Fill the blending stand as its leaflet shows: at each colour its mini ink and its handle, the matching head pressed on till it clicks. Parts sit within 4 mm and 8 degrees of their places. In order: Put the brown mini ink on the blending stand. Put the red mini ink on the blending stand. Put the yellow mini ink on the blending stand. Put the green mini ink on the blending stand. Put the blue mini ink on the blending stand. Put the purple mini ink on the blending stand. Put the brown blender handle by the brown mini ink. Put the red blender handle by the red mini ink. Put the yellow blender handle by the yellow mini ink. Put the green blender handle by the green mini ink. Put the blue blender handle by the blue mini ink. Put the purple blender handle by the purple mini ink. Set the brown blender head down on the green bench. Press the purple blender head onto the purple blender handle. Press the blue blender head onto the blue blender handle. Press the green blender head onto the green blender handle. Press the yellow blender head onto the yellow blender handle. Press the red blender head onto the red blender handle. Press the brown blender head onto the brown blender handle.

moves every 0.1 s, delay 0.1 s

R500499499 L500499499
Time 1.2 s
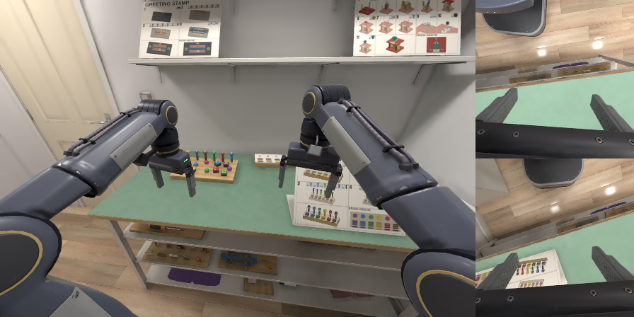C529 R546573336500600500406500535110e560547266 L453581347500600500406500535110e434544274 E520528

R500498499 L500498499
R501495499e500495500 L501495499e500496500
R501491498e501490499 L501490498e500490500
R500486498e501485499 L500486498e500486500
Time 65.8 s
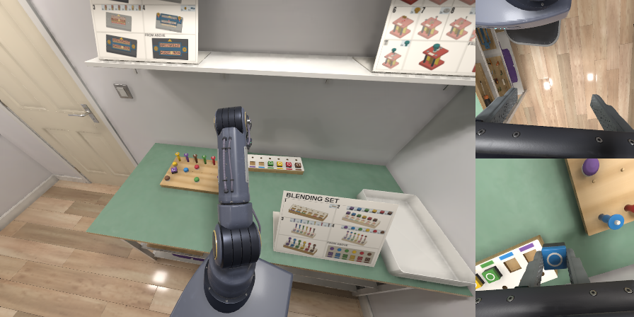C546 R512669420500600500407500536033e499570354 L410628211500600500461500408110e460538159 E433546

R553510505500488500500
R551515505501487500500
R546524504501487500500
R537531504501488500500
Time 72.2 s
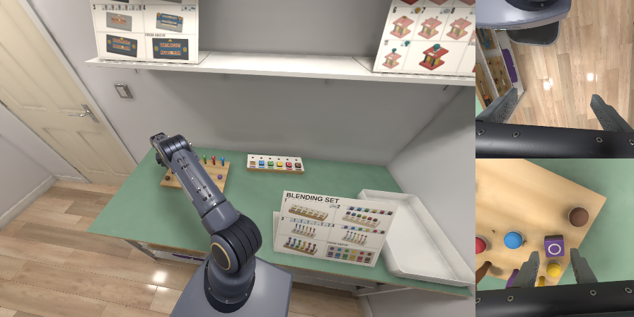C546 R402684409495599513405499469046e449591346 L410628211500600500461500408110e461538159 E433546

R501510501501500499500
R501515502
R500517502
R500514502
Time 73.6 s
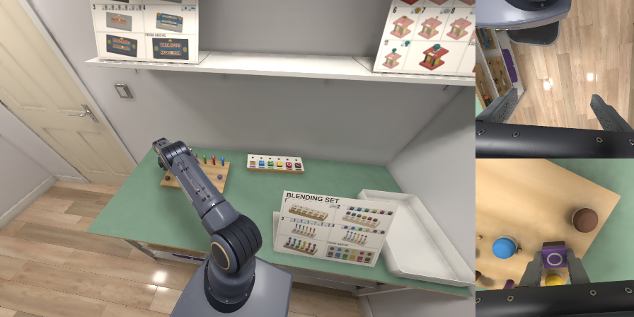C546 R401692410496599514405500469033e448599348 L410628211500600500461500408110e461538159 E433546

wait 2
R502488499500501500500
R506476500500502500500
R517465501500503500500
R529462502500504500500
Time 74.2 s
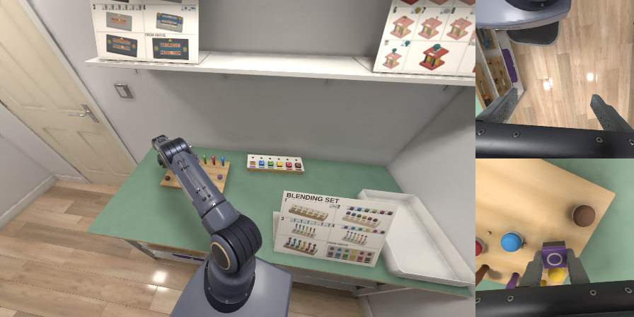C546 R405684411496599514404501471033e450592347 L410628211500600500461500408110e461538159 E433546

R541463504500505500500
R548472505499505500500
R553479506499505500500
R554484505500504500500
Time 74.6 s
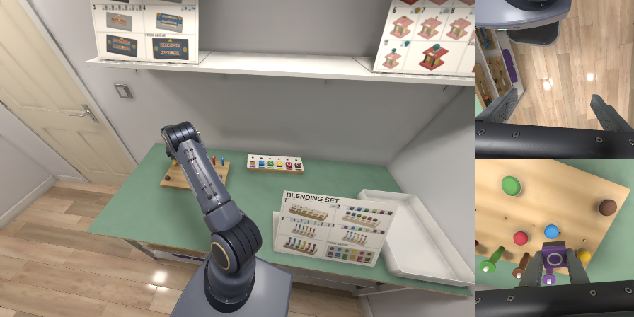C546 R423672413497599514402500478033e461576347 L410628211500600500461500408110e460538159 E433546

R557488506500505500500
R557491506500505500500
R557494506500505499500
R555495505500504499500
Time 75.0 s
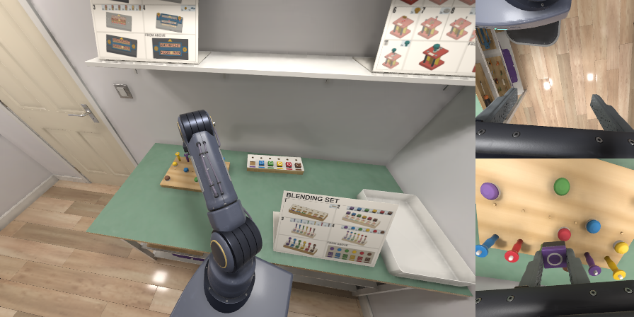C546 R447668416498599514401500485033e473567347 L410628211500600500461500408110e460538159 E433546

R556497505500504500500
R557498506500505500500
R557499506500505500500
R556500505500505500500
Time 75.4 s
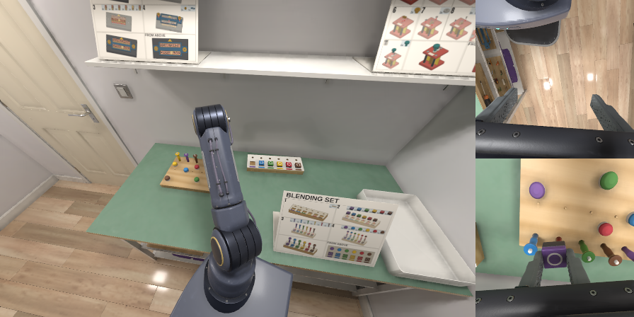C546 R471668419499599514400500491033e484564348 L410628211500600500461500408110e460538159 E433546

R557502505500505500500
R556503506500504500500
R556504506500504500500
R555506506500505500500
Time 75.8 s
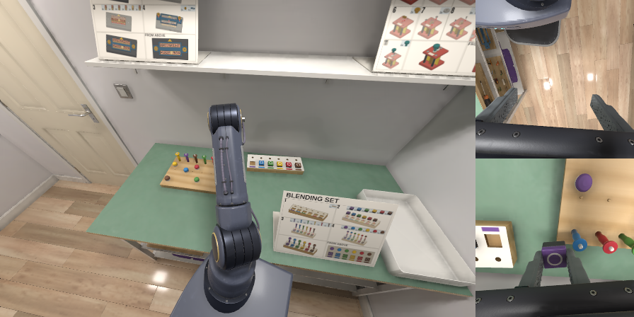C546 R495669422500599514400500498033e495565350 L410628211500600500461500408110e460538159 E433546

R554510505500505500500
R554515505500505500500
R550522505501504500500
R543527504501504499500
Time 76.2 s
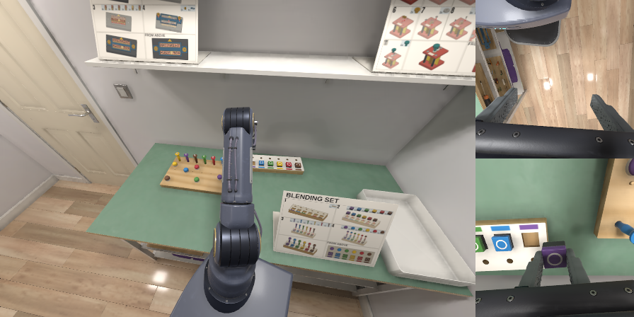C546 R517676424500599514400500505033e504571355 L410628211500600500461500408110e460538159 E433546

R529528502500504499500
R513523500
R505514499501501500500
hold
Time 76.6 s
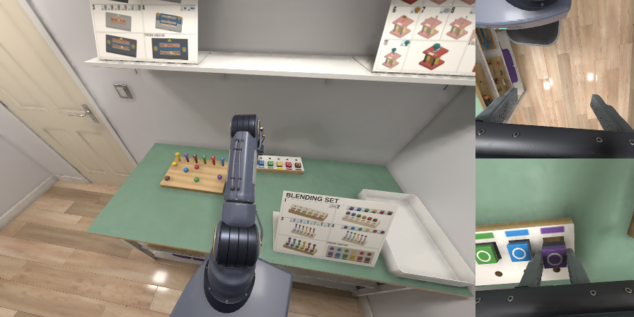C546 R525686425501599514400500509033e508578359 L410628210500600500461500408110e460538158 E433546

hold
hold
hold
R499501499
R499503499499499500500
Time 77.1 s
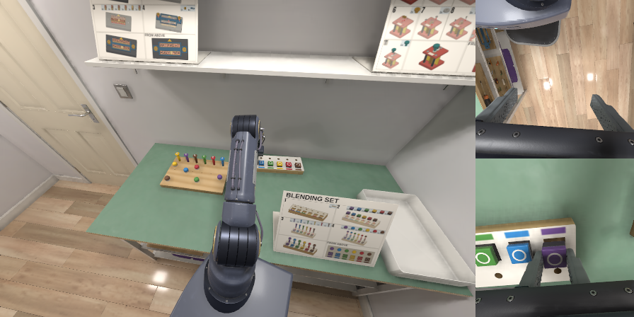C546 R525687425501599514400500509033e508578359 L410628211500600500461500408110e460538159 E433546

R499504500
R500503499
R500503499
R500503499
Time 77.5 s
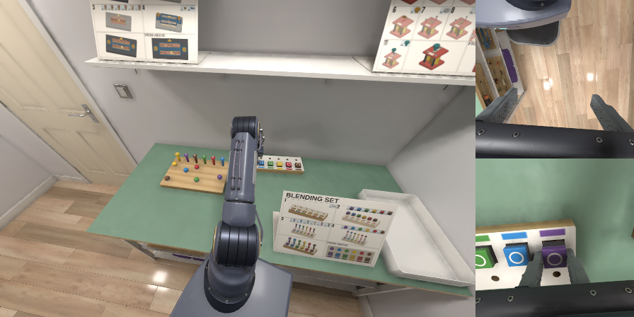C546 R525689425501599513400500508033e508580360 L410628211500600500461500408110e460538159 E433546

R500503499
R501503499
R500504499
R500504499
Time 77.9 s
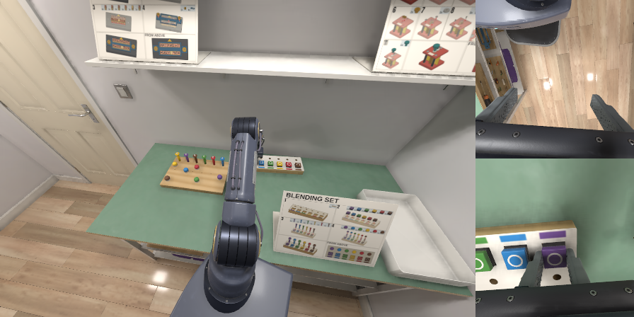C546 R525691425501599513400500508033e508582360 L410628211500600500461500408110e460538159 E433546

hold
R500499499
hold
hold
hold
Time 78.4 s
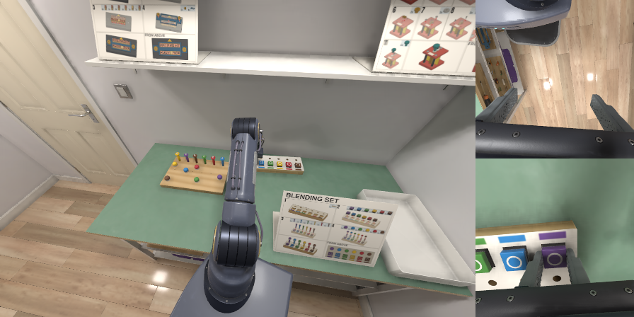C546 R525691425501599513400500508033e508582360 L410628211500600500461500408110e460538159 E433546

hold
hold
R500499499500500500513
hold
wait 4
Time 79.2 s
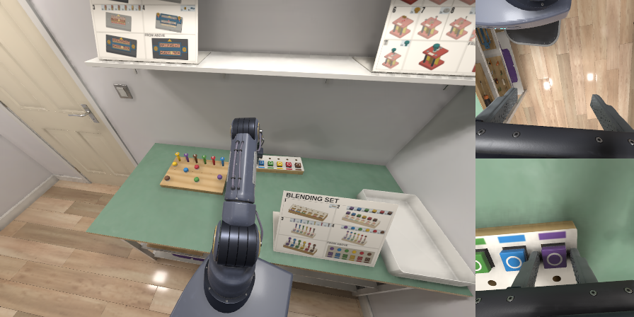C546 R525691425501599513400500508046e508582360 L410628211500600500461500408110e460538159 E433546

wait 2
R499487498
R496475498501500500500
R486466499503502500500
R473463500504503500500
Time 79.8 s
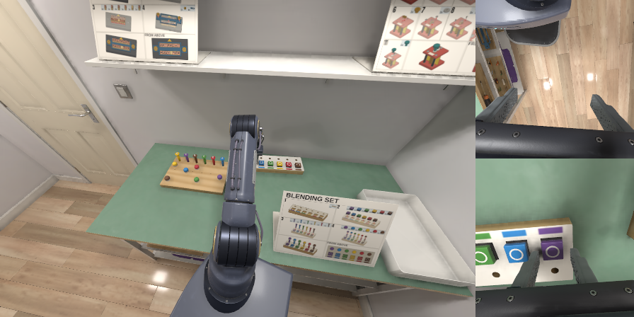C546 R522683425502599515400500509046e506575357 L410628210500600500461500408110e460538159 E433546

R459467500506504500500
R452477500506505499496
R448484500505504499500
R446489500505504499500
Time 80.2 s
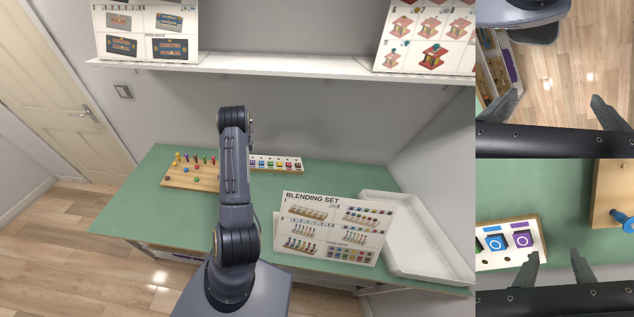C546 R503672426504597523401500515046e495566351 L410628211500600500461500408110e460538159 E433546

R445492499506504499500
R446495499506504499500
R446497499506504499500
R445498499506504499500
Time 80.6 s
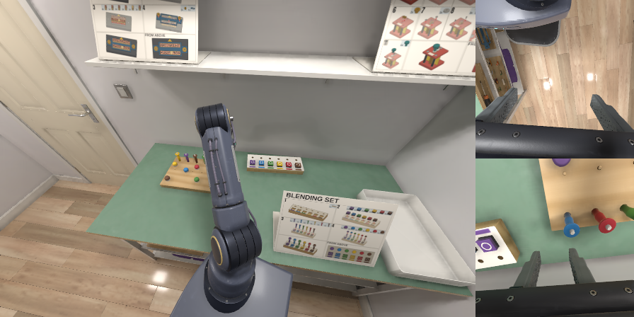C546 R480670426507595531402500521042e480564347 L410628211500600500461500408110e460538159 E433546

R444498499506504499500
R445499500506505499500
R445500500506505499500
R446500499506504499500
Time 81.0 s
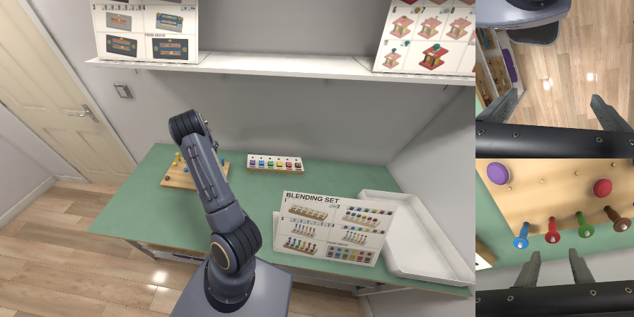C546 R456670426511592538404500528042e462569342 L410628211500600500461500408110e460538159 E433546

R446501499505504498500
R448503499505504498500
R459506499504503499500
R473507499503502500500
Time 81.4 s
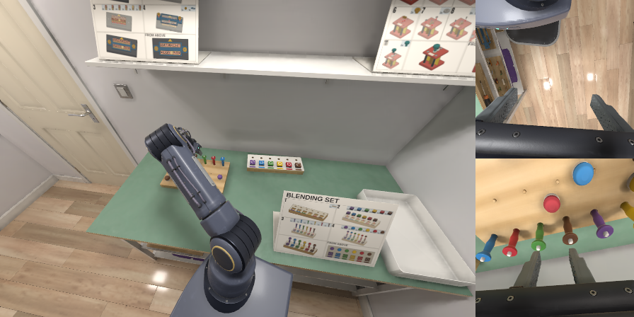C546 R435671426515589543406500533042e447578337 L410628211500600500461500408110e461538159 E433546

R488504500
R496501499501500500500
hold
hold
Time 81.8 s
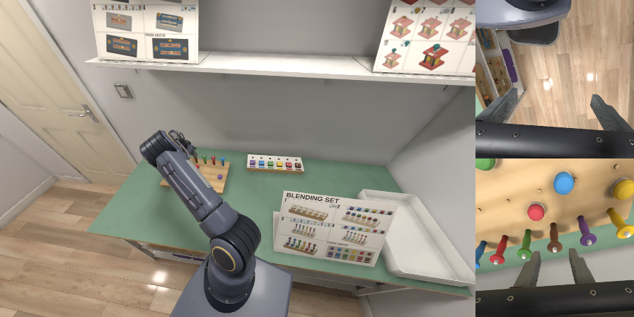C546 R431673426516588545406499534042e445581336 L410628211500600500461500408110e461538159 E433546

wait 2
R502499500
hold
R502499500
hold
